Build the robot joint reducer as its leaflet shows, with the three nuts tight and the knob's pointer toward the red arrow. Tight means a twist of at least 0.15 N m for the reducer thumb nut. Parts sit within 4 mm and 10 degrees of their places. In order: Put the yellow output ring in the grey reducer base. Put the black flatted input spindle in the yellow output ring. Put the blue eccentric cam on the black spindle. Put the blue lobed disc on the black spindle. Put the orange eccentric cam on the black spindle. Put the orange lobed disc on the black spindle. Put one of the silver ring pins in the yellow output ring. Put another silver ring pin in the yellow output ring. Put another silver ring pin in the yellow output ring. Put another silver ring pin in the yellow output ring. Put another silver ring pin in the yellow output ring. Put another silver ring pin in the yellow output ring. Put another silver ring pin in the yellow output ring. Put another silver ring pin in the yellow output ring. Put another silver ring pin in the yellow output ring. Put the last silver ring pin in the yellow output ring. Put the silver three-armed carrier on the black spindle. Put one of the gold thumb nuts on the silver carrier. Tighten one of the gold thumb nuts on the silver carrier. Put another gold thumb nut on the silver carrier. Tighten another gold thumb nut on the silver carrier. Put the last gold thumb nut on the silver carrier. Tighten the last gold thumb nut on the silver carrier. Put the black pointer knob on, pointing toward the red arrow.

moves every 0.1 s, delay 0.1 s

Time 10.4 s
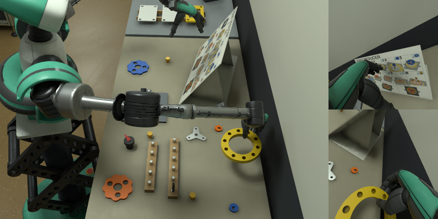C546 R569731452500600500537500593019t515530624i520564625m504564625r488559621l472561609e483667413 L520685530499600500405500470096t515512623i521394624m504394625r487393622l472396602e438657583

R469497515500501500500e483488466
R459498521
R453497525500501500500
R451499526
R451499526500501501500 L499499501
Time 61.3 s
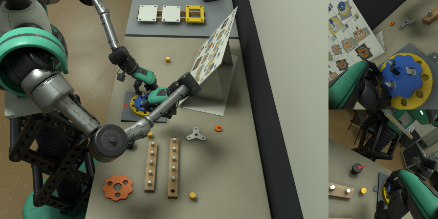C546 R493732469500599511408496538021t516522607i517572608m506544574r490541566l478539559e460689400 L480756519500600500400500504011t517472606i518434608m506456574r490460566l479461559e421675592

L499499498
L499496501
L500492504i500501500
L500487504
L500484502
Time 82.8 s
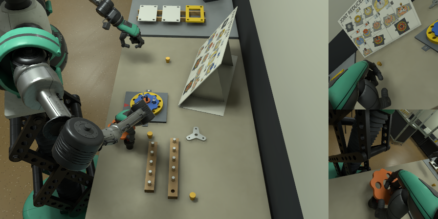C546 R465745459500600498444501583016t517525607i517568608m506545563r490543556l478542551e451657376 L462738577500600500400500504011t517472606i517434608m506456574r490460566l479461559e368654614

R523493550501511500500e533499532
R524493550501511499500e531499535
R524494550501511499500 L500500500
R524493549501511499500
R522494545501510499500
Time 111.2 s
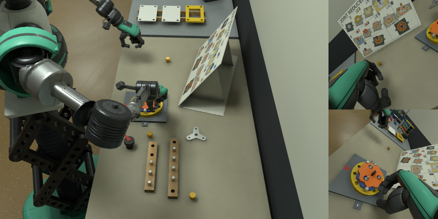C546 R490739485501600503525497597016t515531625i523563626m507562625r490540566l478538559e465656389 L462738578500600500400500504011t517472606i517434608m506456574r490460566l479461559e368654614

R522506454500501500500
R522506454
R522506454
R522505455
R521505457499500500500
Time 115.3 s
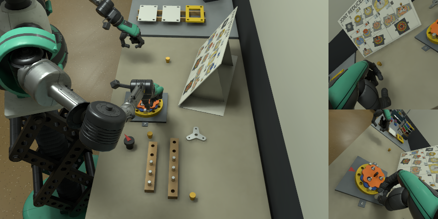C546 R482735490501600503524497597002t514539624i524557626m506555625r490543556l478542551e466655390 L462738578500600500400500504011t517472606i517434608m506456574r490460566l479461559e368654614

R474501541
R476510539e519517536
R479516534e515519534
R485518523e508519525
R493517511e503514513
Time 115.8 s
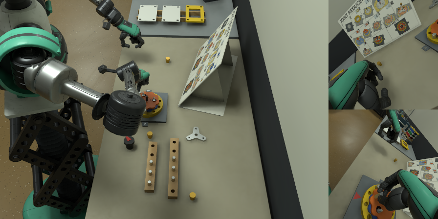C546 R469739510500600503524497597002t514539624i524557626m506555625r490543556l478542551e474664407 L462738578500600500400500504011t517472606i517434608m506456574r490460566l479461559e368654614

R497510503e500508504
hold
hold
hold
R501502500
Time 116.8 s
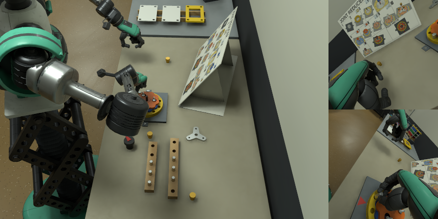C546 R469745511500600503524497597002t514539624i524557626m506556625r490543556l478542551e474667408 L462738578500600500400500504011t517472606i517434608m506456574r490460566l479461559e368654614

hold
hold
hold
hold
Rt501508498i499493498
Rt500503499i500498499m500499499
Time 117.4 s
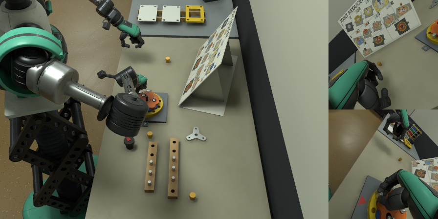C546 R469747511500600503524497597002t514539624i524557626m506556625r490543556l478542551e474668408 L462738578500600500400500504011t517472606i517434608m506456574r490460566l479461559e368654614

Rt500499500i500501500m500501500
Rt500499500i499502500m500502500
Rt500498500i499502500m500502500
Rt500498500i500502500m500503500
Rt500496500i500504500m500504500
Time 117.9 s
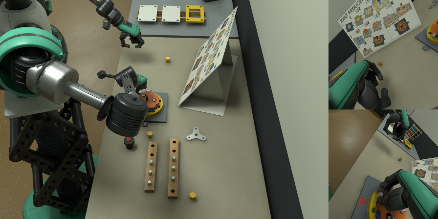C546 R469747511500600503524497597007t514536624i524560626m506558625r490543556l478542551e474668408 L462738578500600500400500504011t517472606i517434608m506456574r490460566l479461559e368654614

Ri500503500
Rt501497500i500501500r500498502l500498502
hold
R500499499r500499502l500500501
R500495499r500500501l501500501
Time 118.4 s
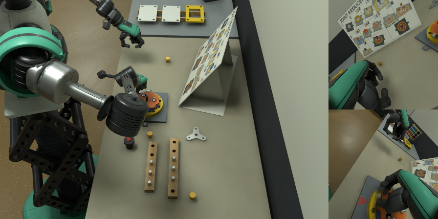C546 R469747511501600503524497597014t515533624i524562626m506561625r490541558l478540553e474668408 L462738578500600500400500504011t517472606i517434608m506456574r490460566l479461559e368654614

R500491500r500500503l501500502
R500488500r500499504l500500503
R501488499t500498500i500501499m500501500l500500503
R502490493l500500503
R504492484i500501500r500500502
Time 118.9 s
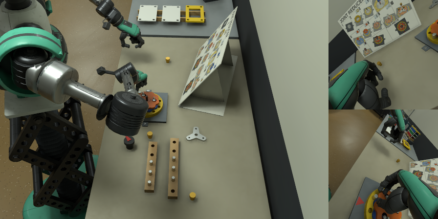C546 R469741510501600503524497597015t515531624i524562625m506562625r490541562l478540556e474665406 L462738578500600500400500504011t517472606i517434608m506456574r490460566l479461559e368654614

R508493470r500500502l500500502
R510494459r500500502e482483463
R512497452r500500502e476482459
R512501450499501500500r500500502l501499501e473483461
R512503450e470486464
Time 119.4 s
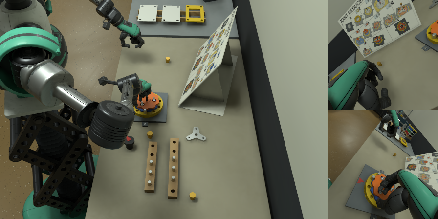C546 R474739491501600504524496597016t515531624i524563626m506562625r490540565l478540558e466659391 L462738577500600500400500504011t517472606i517434608m506456574r490460566l479461559e368654614

R513504450r500500501e466491466
R513505450e462496467
R513505450e462500473
R513505450
R513505450500501500500
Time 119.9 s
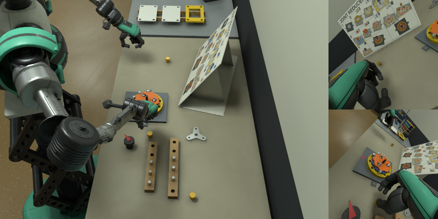C546 R481741461501600503525497597016t515531624i524563626m506562625r490540566l479539559e443655371 L462738577500600500400500504011t517472606i517434608m506456574r490460566l479461559e368654614

R513505450
R513505450
R512504451499500501500
R511504455
R509505466
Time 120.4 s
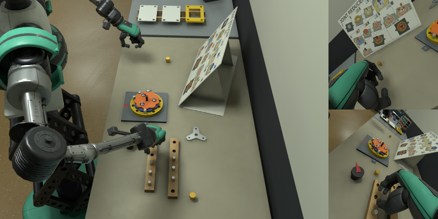C546 R487744435501600503527497596016t515531624i524563626m506562625r490540566l479539559e428654365 L462738578500600500400500504011t517472606i517434608m506456574r490460566l479461559e368654614

R506505478
R503504489
hold
hold
hold
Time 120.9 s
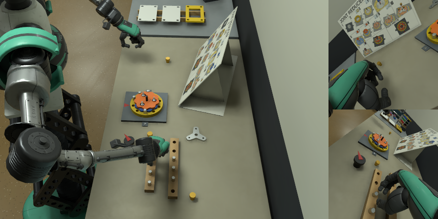C546 R489745429501600503526497596016t515531624i524563626m506562625r490540566l479539559e427654364 L462738578500600500400500504011t517472606i517434608m506456574r490460566l479461559e368654614

hold
R498505503
R497510505t500503500i500496500m500497500
R497512504t500505500i500494500m500495500
R498511502i500494500
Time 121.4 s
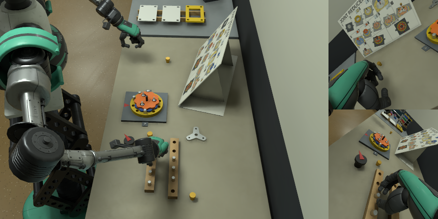C546 R488749431500600503526497596011t515533624i524560626m506560625r490540566l479539559e430654365 L462738578500600500400500504011t517472606i517434608m506456574r490460566l479461559e368654614

R500506501t500505500i500494500m500495500
R500502500t500504500i500494500m500495500
Rt501500500i500496500m500495500
Rt501504499i499497499m500499499
Rt501509497i498496498m500498498r500500499l500500499
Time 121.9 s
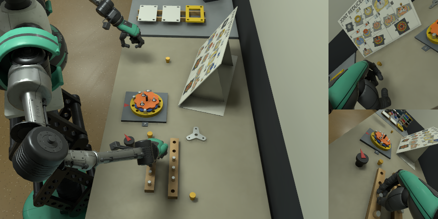C546 R488750431501600503526497596004t515535625i524554626m506555626r490540566l479539559e431654365 L462738578500600500400500504011t517472606i517434608m506456574r490460566l479461559e368654614

Rt501514495i498495497m500497497r500500497l500500497
Rt501511497l501500497
R500496500t501507498i499495498m500497499r500500497
R500491500r500500497l501501498
R500487500l500500498
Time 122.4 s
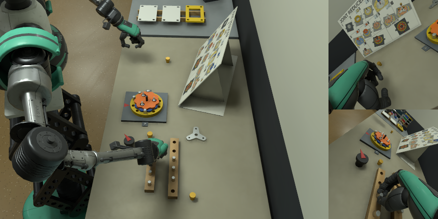C546 R488749431501600503526497596003t515537624i524555626m506556625r490540562l479540556e430654365 L462738578500600500400500504011t517472606i517434608m506456574r490460566l479461559e368654614

R500485502m500496498r500500497l500500498
R498487509t501508497r500500497l500500498
R495490518500499500500
R491493532500497500500r500501498l500501498
R488495543500496500500i499494498
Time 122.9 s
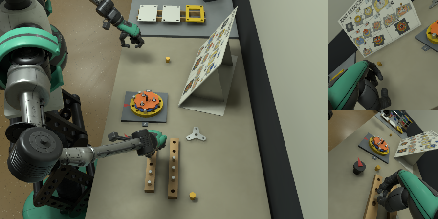C546 R486743438501600503524497597003t515537624i524555626m506556625r491540558l479540553e430654365 L462738577500600500400500504011t517472606i517434608m506456574r490460566l479461559e368654614

R486496549500496500500
R485495551501496500500t501509497r499501499l500501499
R485495552501496500500t501510497m500496498
R484496551500496500500t501511497m500495498r499501499e537502520
R484496551500496500500r500501499e539502525
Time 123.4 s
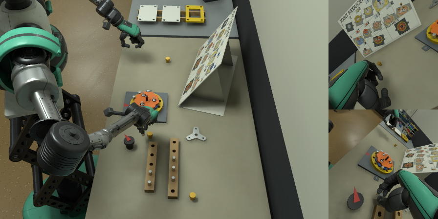C546 R478741466500600503517497599002t515538624i525554626m506556625r490542557l478542551e446656373 L462738577500600500400500504011t517472606i517434608m506456574r490460566l479461559e368654614

R486495551501496499500i498494498
R485496552501496500500r500501499
R485496552501496500500
R485497550500496500500
R486500545500496500500e528509538
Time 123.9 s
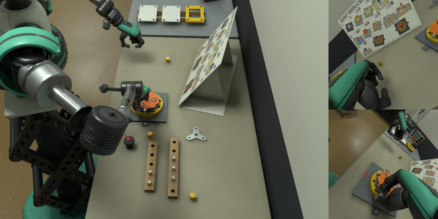C546 R470740494500600503509497600002t515538624i524555626m506556625r490543556l478542551e466660391 L462738578500600500400500504011t517472606i517434608m506456574r490460566l479461559e368654614

R491506531
R495511516501499499500
R498508506
hold
hold
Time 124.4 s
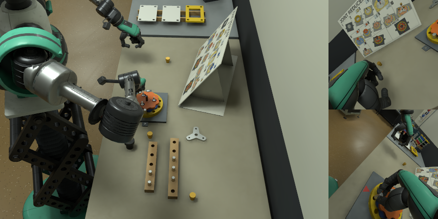C546 R468743503500600503506497600002t515538624i524555626m506556625r490543556l478542551e471664400 L462738578500600500400500504011t517472606i517434608m506456574r490460566l479461559e368654614

hold
R500502500
R501504500
R501506500
R501506500
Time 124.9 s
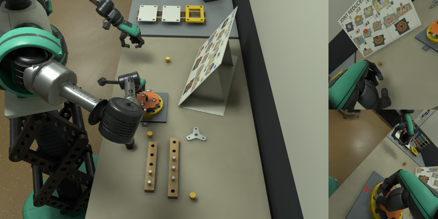C546 R468744503501600503506497600002t515538624i524555626m506556625r490543556l478542551e471664400 L462738578500600500400500504011t517472606i517434608m506456574r490460566l479461559e368654614

R500505500
R500505500
hold
hold
hold
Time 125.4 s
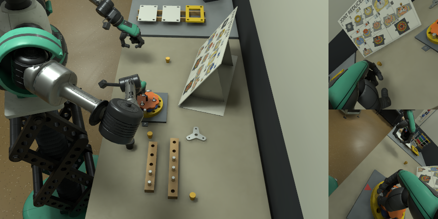C546 R468747503500600503506497600002t515538624i524555626m506556625r490543556l478542551e471666400 L462738578500600500400500504011t517472606i517434608m506456574r490460566l479461559e368654614

Rt500505499i499497499m500497499
Rt500501500i500499500m500499500
Rt500499500i500501500m500501500
Rt500499500i500502500m500502500
Rt500498500i500503500m500503500
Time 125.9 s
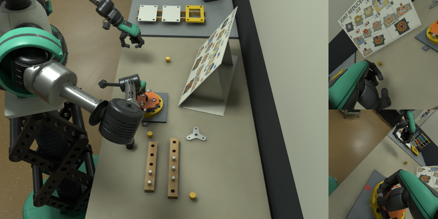C546 R468747503501600503506497600006t515536625i525556626m506557626r490543556l478542551e471666400 L462738578500600500400500504011t517472606i517434608m506456574r490460566l479461559e368654614

Rt500498500i500503500m500503500
Rt500496500i500504500m500504500
R499500500t500498500i499504500m500502500r500498504l501498502
Rr500499504l501498506
Rr500498507l500499504
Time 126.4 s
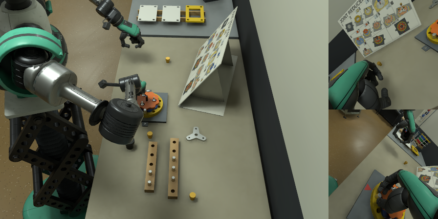C546 R468747503501600503506497600014t515533625i524562626m506561626r490541559l479540553e471666400 L462738578500600500400500504011t517472606i517434608m506456574r490460566l479461559e368654614

R500497500l500499503
R500493500l500500502
R500489500r500500502
R500488500r500500502l500500502
R503488496t500498500i500501500m500502500r500500502
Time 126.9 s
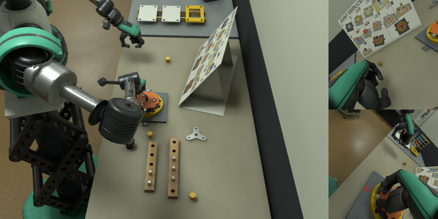C546 R468743503501600503506497600014t515533625i524562626m506561626r490540564l478540558e471664399 L462738578500600500400500504011t517472606i517434608m506456574r490460566l479461559e368654614

R507489489l500500502
R514492477r500500501
R522496464l501500501
R527499456500501501500
R529502453
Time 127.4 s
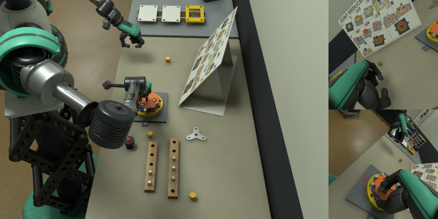C546 R477739489500600504507496600017t515531625i524563626m506563626r490540566l479539560e464657388 L462738578500600500400500504011t517472606i517434608m506456574r490460566l479461559e368654614

R529504452
R529505453499500500500
R529505453499501500500
R529505452
R529505452e486496489
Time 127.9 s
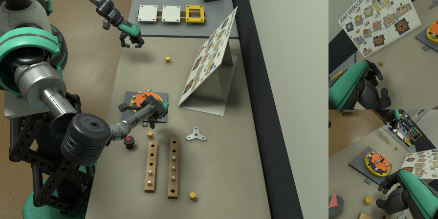C546 R492742463500600503508497600017t515531625i524563626m506563626r490540566l479539560e451656376 L462738578500600500400500504011t517472606i517434608m506456574r490460566l479461559e368654614

R529505452
R529504453
R528505454499501500500
R524505461
R517506472
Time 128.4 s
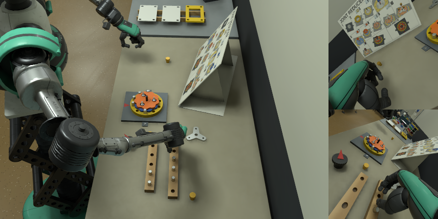C546 R507744438501600503509497600017t515531625i524563626m506563626r490540566l479539560e447656373 L462738577500600500400500504011t517472606i517434608m506456574r490460566l479461559e368654614

R510505484
R504502494500500500500
hold
hold
hold
R500500500
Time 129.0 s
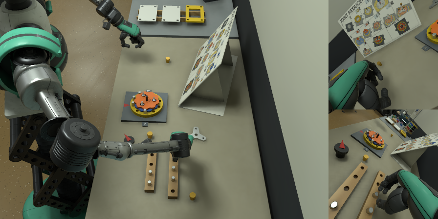C546 R509745434500600503509497600017t515531625i524563626m506563626r490540566l479539560e448657374 L462738578500600500400500504011t517472606i517434608m506456574r490460566l479461559e368654614

R500501500
R498505502
R496509504t500504500i500495500m500496500
R496511503t500506500i500493500m500494500
R498510501i500492499m500494499
R500506500t500506499i500492499m500494499
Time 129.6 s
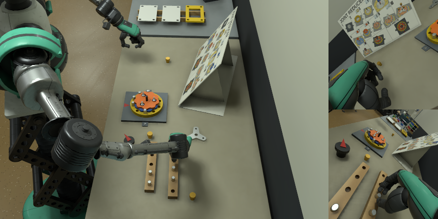C546 R508749435500600503509497600008t515535625i524558626m506559626r490540566l479539560e449658375 L462738578500600500400500504011t517472606i517434608m506456574r490460566l479461559e368654614

R500502500t500502500m500497500
Rt501505498i499498499m500498499
Rt501510497i499497498m499497498r500500497l500500498
Rt502514495i499496498m499496497
Rt501512496i499495498m500495498r500500497l501500497
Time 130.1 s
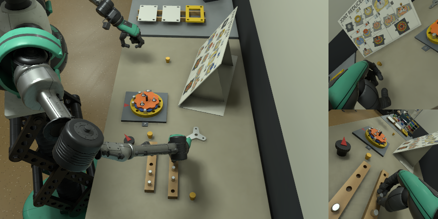C546 R508750435500600503509497600004t515536624i524555626m506557625r490540565l479539559e449658375 L462738578500600500400500504011t517472606i517434608m506456574r490460566l479461559e368654614

R500499500i498494498r500500497
R500496500m500494498r500500497l501500498
R500492500r500500497l500500498
R500487501
R500485502r500501497l500500498
